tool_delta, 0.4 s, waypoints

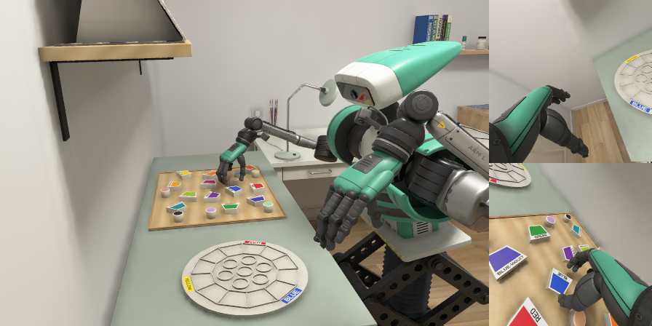R -54 510 1340, 0 100 -1, -84 -1 -55, 55, tips 15 12 124, 24 82 126, 6 82 125, -10 40 66, -21 39 60. L 170 315 581, 0 100 0, 91 0 42, 96, tips 15 12 123, 21 -106 124, 4 -106 125, -13 -107 122, -28 -104 102. Base. Camera 570, -1 32 95, 100 2 0

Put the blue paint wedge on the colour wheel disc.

R500500534500500500501t500499500i500500500m500501500r500501500l501500500 L500500500 B500500500
